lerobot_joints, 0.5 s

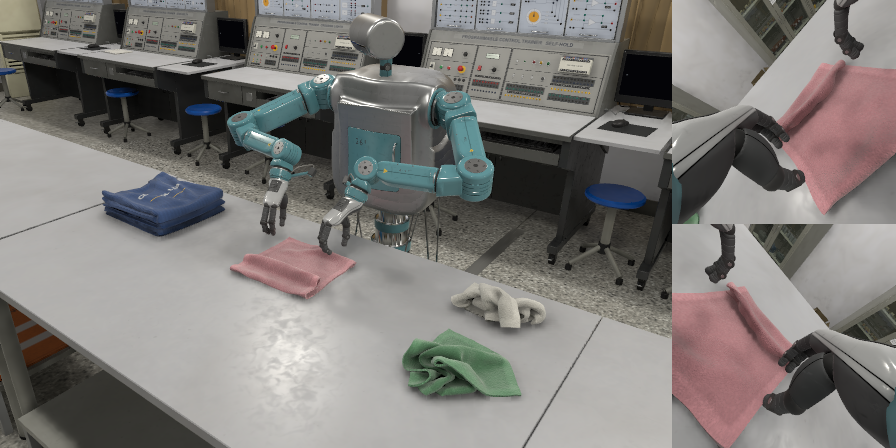R joints 75 37 -84 114 35 -74 68, 504 -99 882, 1 0 -100, 98 22 1, 48, tips 15 15 124, 21 78 126, 4 78 125. L joints 72 39 -80 115 35 -75 66, 504 114 883, 1 0 -100, -98 20 -1, 48, tips 15 -15 124, 21 -79 125, 4 -78 125. Torso joints 286. Base. Camera 1632 934 1598, -73 -53 -42, -59 81 0
{"right_j1.pos": 74.6, "right_j2.pos": 37.1, "right_j3.pos": -83.5, "right_j4.pos": 114.1, "right_j5.pos": 35.0, "right_j6.pos": -74.3, "right_j7.pos": 68.2, "right_grip.pos": 50, "right_thumb_x.pos": 15.0, "right_thumb_y.pos": 15.4, "right_thumb_z.pos": 124.5, "right_index_x.pos": 21.2, "right_index_y.pos": 78.4, "right_index_z.pos": 125.5, "right_middle_x.pos": 4.1, "right_middle_y.pos": 78.3, "right_middle_z.pos": 125.4, "left_j1.pos": 72.1, "left_j2.pos": 39.5, "left_j3.pos": -80.5, "left_j4.pos": 115.2, "left_j5.pos": 34.8, "left_j6.pos": -74.6, "left_j7.pos": 66.1, "left_grip.pos": 50, "left_thumb_x.pos": 14.9, "left_thumb_y.pos": -15.4, "left_thumb_z.pos": 124.3, "left_index_x.pos": 21.5, "left_index_y.pos": -78.6, "left_index_z.pos": 125.0, "left_middle_x.pos": 4.3, "left_middle_y.pos": -78.4, "left_middle_z.pos": 124.9, "t1.pos": 286.3, "forward.pos": 0.0, "left.pos": 0.0, "turn_left.pos": 0.0}

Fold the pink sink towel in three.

{"right_j1.pos": 72.8, "right_j2.pos": 39.1, "right_j3.pos": -83.9, "right_j4.pos": 121.2, "right_j5.pos": 31.7, "right_j6.pos": -77.8, "right_j7.pos": 72.0, "right_grip.pos": 50, "right_thumb_x.pos": 15.0, "right_thumb_y.pos": 15.5, "right_thumb_z.pos": 124.5, "right_index_x.pos": 20.6, "right_index_y.pos": 79.0, "right_index_z.pos": 125.1, "right_middle_x.pos": 4.2, "right_middle_y.pos": 78.8, "right_middle_z.pos": 125.5, "left_j1.pos": 71.3, "left_j2.pos": 41.9, "left_j3.pos": -82.0, "left_j4.pos": 122.3, "left_j5.pos": 32.2, "left_j6.pos": -77.3, "left_j7.pos": 70.4, "left_grip.pos": 50, "left_thumb_x.pos": 14.8, "left_thumb_y.pos": -15.4, "left_thumb_z.pos": 124.2, "left_index_x.pos": 21.5, "left_index_y.pos": -78.5, "left_index_z.pos": 125.0, "left_middle_x.pos": 4.4, "left_middle_y.pos": -78.5, "left_middle_z.pos": 124.9, "t1.pos": 286.2, "forward.pos": 0.0, "left.pos": 0.0, "turn_left.pos": 0.0}
